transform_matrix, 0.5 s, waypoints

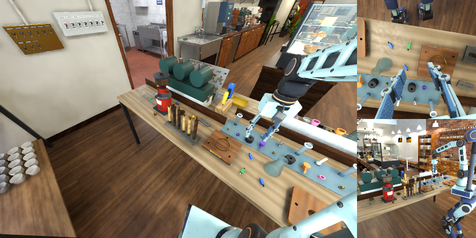R 431 -1 257, 0 0 -100, -12 99 0, 56. Base. Head 25 44. Camera -6 170 662, 65 30 -69, 42 -91 0
matrix: -0.993 -0.119 -0.002 0.431 -0.119 0.993 0.003 -0.001 0.002 0.003 -1.000 0.257; gripper: 0.056
base: 0.000 0.000 0.000
head: 0.437 0.768

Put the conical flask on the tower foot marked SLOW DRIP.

matrix: -0.975 -0.223 0.004 0.468 -0.223 0.975 -0.001 -0.179 -0.004 -0.002 -1.000 0.163
